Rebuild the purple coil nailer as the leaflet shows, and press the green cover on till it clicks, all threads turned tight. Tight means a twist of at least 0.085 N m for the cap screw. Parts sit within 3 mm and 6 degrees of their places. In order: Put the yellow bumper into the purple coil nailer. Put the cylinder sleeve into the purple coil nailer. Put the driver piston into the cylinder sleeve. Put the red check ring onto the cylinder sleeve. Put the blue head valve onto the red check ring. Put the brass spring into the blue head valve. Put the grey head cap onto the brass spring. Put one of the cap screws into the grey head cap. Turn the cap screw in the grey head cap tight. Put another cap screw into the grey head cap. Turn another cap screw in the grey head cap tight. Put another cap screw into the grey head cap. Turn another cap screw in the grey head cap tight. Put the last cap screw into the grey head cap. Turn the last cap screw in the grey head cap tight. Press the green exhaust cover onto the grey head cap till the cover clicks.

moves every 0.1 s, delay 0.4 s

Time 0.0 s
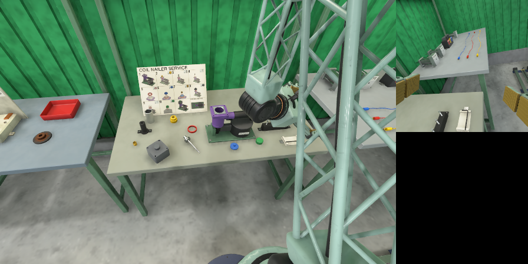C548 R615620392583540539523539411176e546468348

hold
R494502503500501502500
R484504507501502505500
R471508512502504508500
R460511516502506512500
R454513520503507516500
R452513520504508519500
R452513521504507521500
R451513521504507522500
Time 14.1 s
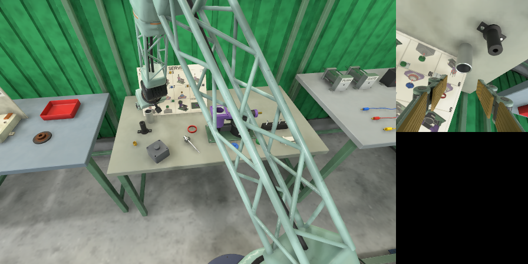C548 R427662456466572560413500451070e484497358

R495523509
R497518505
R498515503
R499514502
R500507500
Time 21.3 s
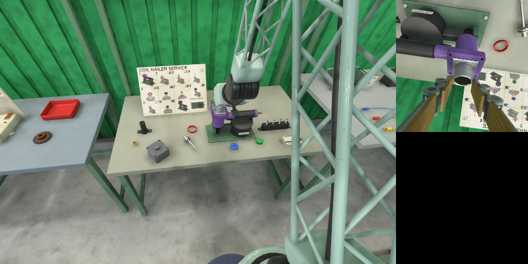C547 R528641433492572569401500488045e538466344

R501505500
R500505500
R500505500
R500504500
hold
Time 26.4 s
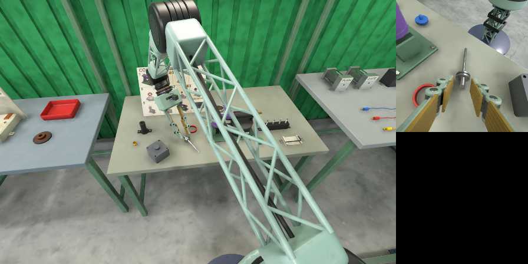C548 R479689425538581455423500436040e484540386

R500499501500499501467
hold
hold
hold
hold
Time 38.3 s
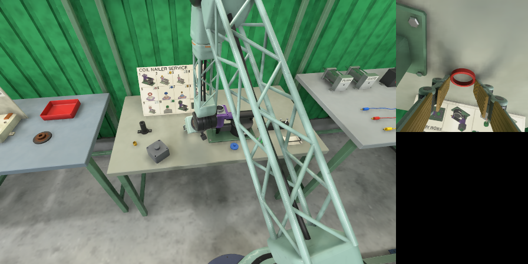C548 R491692441482576563404500472056e509510380

R503451499
R505450499
R506451500500501500500
R508450499
R512451497500502500500
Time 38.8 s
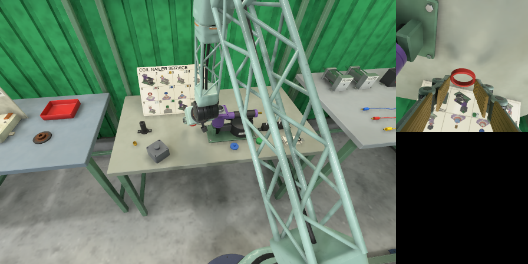C547 R492675441482576563404500472056e512497371

R517454496500502500500
R524460495500503500500
R533467494500505500500
R541480493500506500500
R546492491500507499500
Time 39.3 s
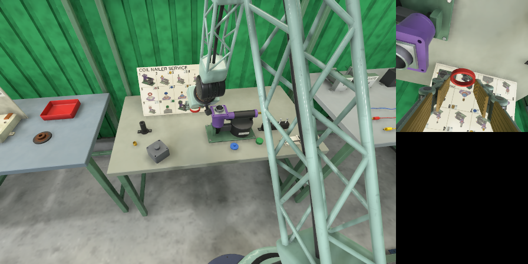C548 R498645439483576563403500474056e523470347

R547502491500507499500
R543505492500506499500
R530510495500505499500
R515513497
R505509499
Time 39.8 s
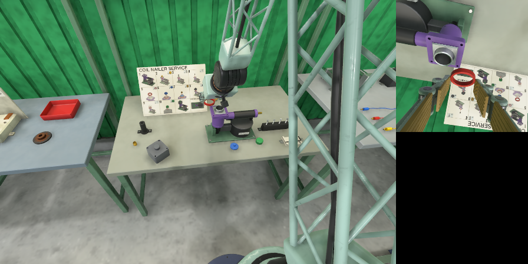C548 R520636435489576564401499484056e536462338

hold
R500501500
hold
hold
hold
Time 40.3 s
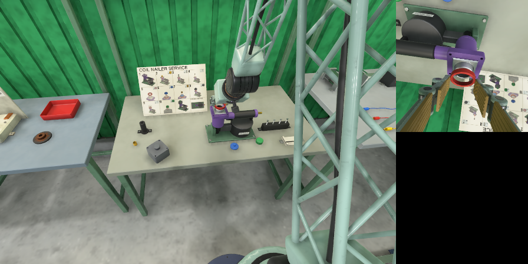C548 R528640433492576565401500488056e539464341

R500502500
R500504500501500500500
R500505501
R500505501
R500505500
R500505500
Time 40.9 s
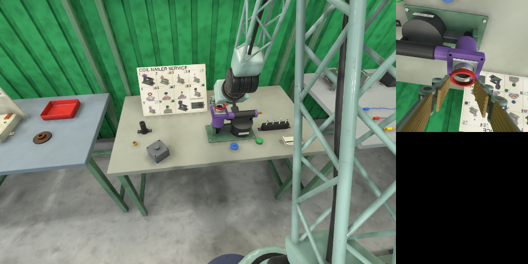C548 R528640433492576565401500488056e539464341

R500505500
R500505500
R500505500
R500506500
hold
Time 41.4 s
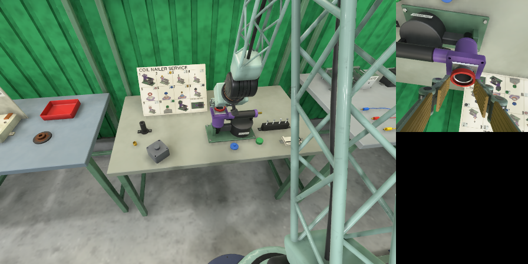C548 R528643433492575565401500488056e539466344

R500502500
hold
hold
R500500500
hold
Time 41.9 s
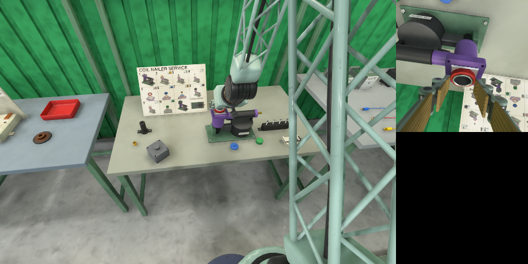C547 R528646433492575565401500488056e538468347

hold
hold
R500500500500500500516
hold
hold
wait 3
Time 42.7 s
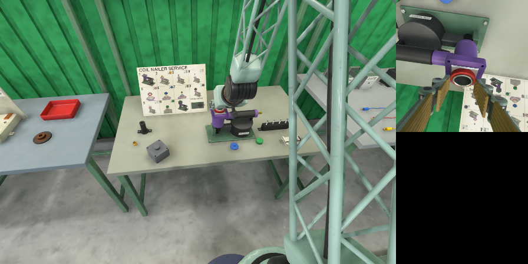C548 R528646433492575565401500488056e538468347

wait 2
R500490500500500500497
R501480499
R506474492500498500500
R512479486499495500500
R519497477498492500500
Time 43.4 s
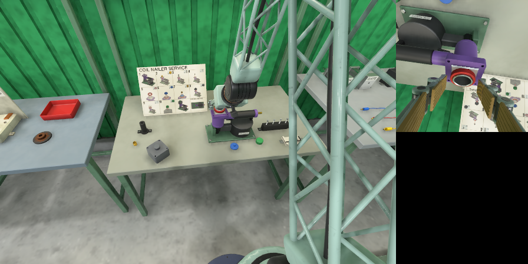C548 R528644433492575565401500488072e538467345

R524517470498491500500
R526529470498490500500
R525533469498490500500
R522536472498491500500
R520539476498492500500
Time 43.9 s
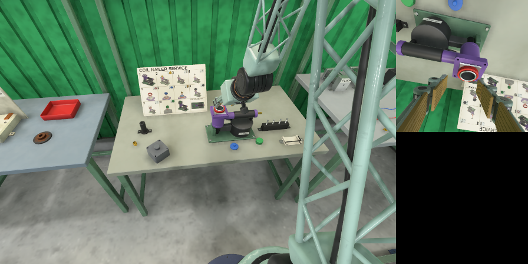C547 R534638426488576563402501480069e545460336

R517542479498494500500
R515544482498495500500
R512544486498495499500
R510541488498496499500
R505532492
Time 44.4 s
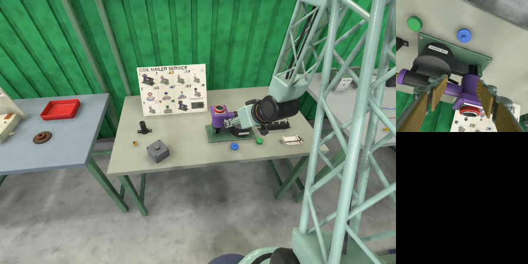C547 R547659409477578558407500463069e566475355

R503521496
R501510498499500500500
hold
hold
hold
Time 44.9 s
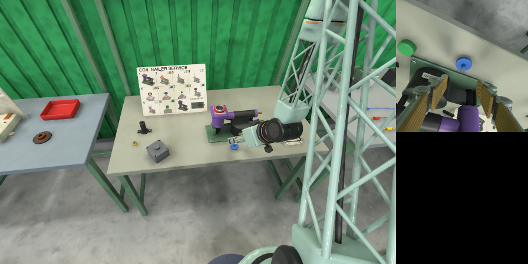C548 R552677404474579556409500458069e576492370

R498511504
R497521507
R497524507
R499518503
R500514502
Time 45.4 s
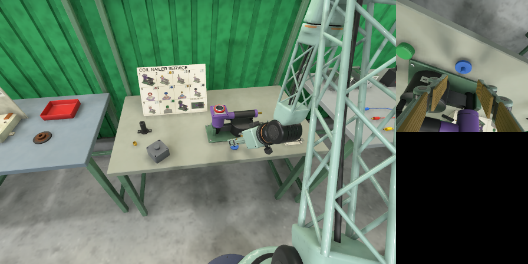C547 R552680405474579555409500458069e577496374

R500513501
R499507500
hold
R500500500
R500499500500500500470
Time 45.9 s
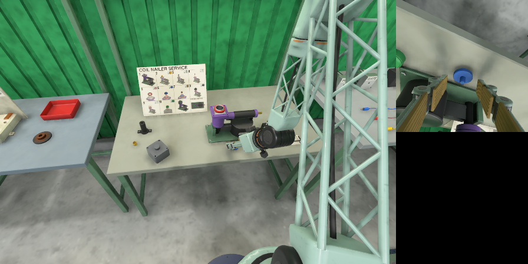C548 R551690406474579555409500458069e577506380

R500500500
hold
hold
hold
hold
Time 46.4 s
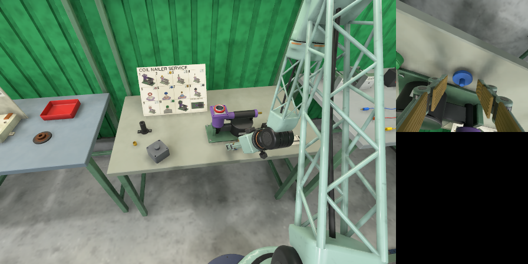C548 R551691407474579555409500458060e577508382

hold
R500500500500500500494
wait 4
R500489501
R499476501
R497463502500501499500
R495455505500502499500
R494451507499502500500
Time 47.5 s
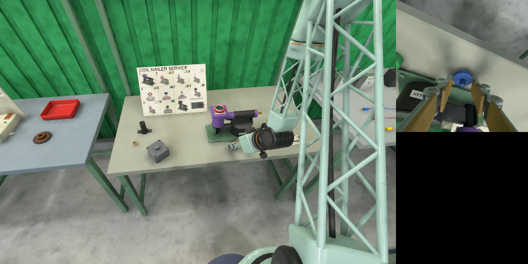C548 R551689406474579555409500458044e577506380

R494449507500502500500
R494450508500502500500
R493449508500503500500
R493449509500503500500
R492450511501503500500
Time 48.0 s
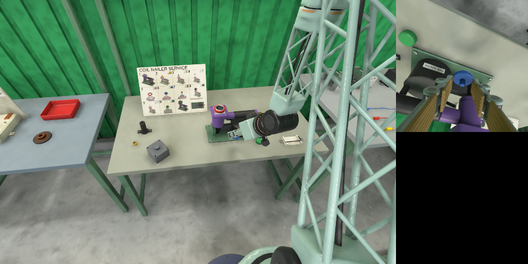C547 R549668409476580556408500460044e570486365

R489453513501504501500
R485457518501506501500
R479472526501508500500
R473489533501511500500
R471505534501512500500
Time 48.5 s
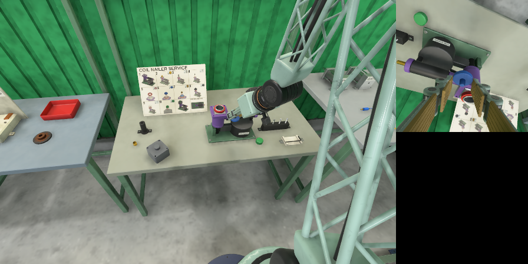C548 R544641414480580557406500466044e560461338

R473514530501511500500
R482519521502507500500
R492520511502503500500
R499512503502501500500
hold
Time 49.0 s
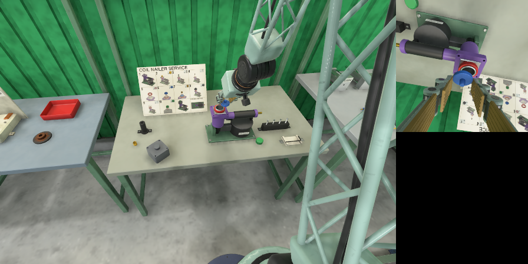C547 R532632429490580559401500483044e546456330

R501501499
hold
R500501500
R500502499
R500503499
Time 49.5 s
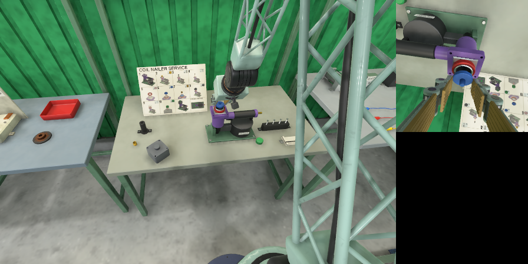C547 R528639434493579561401500488044e539462339

R500504500
R501504500
R501505500
R500505500
R500504500
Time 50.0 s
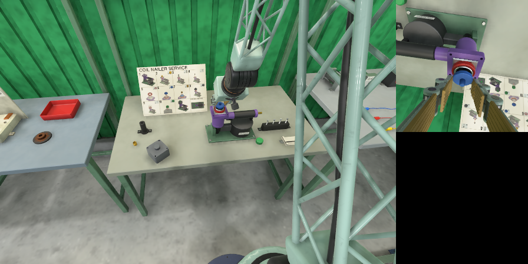C548 R528640433493579561401500488044e539463340

R500504500
hold
hold
R500500499499500500500
hold
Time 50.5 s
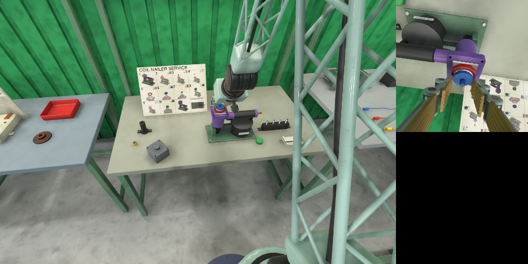C547 R528642433493579561401500488044e539464342

hold
hold
R500500500500500500515
hold
hold
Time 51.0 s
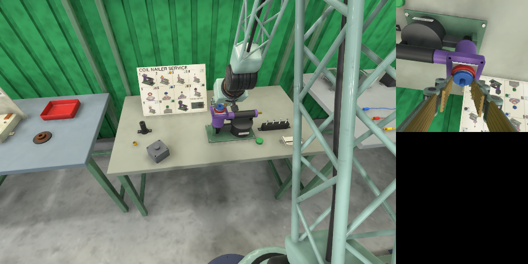C548 R528643433493580560401500488044e539464342

hold
hold
hold
R500488500
R498477500
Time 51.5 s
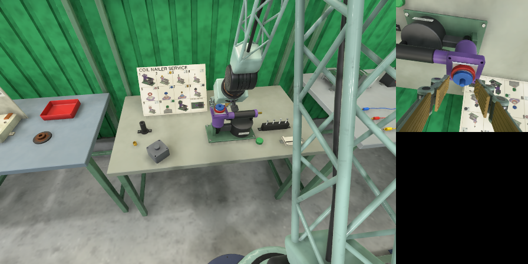C548 R528643433493580560401500488060e539464342

R485473496500498500500
R469480494501496500485
R457493492501494500500
R451505490501493501500
R448513490501492501500
R447513489501492501500
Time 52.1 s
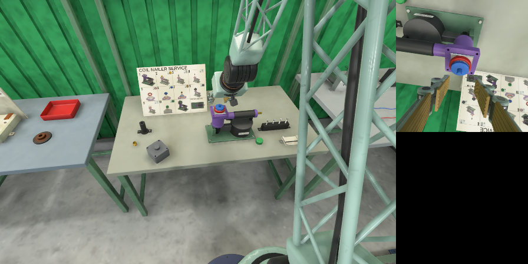C548 R522633432491579560401500485060e537458333

R447513489501492501500
R447515489501491501500
R447515489501491502500
R447514489501492502500
R448515490500492502500
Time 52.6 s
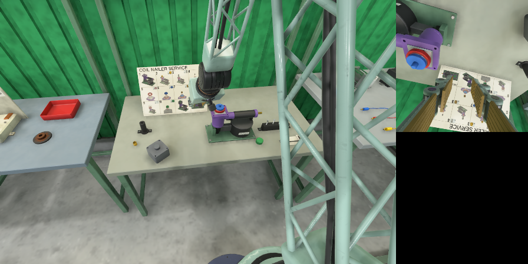C548 R494638426484578560404501473045e521462334

R448516490500491502500
R449517490501491502500
R449518490501491502500
R450521489500492501500
R451523490500492501500
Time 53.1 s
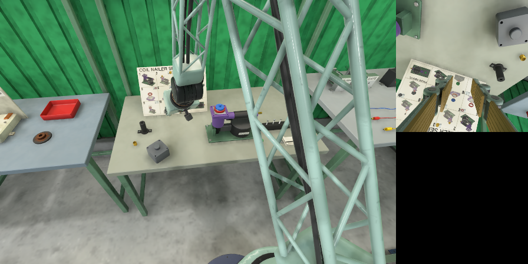C548 R466646420475577558408501460045e504469338

R452526491501492502500
R455527491501493502500
R455530491501493502500
R456532491501493502500
R460533492500493502500
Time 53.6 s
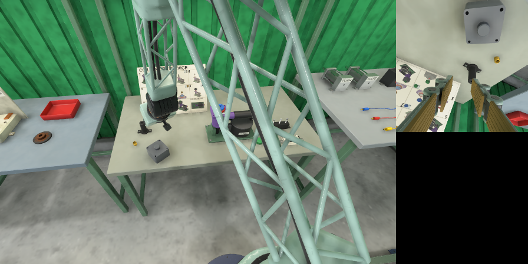C548 R439658415467576555415501448045e485480341

R465532492500494502500
R477528495500496501500
R488522497500497501500
R497510500
R500504500
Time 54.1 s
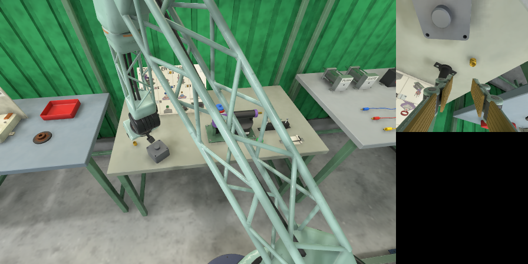C547 R418673411461576553420501440045e470493345

hold
hold
R498510504
R495520506
R495523506
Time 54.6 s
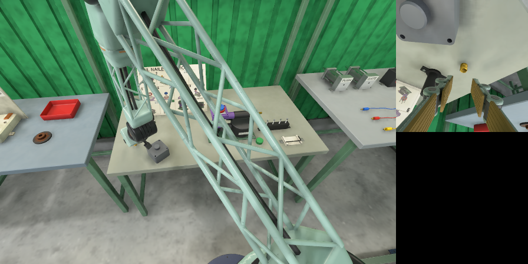C548 R413681409459575551422500437045e464501348

R497518503
R498514501
R499514501
R500507500
hold
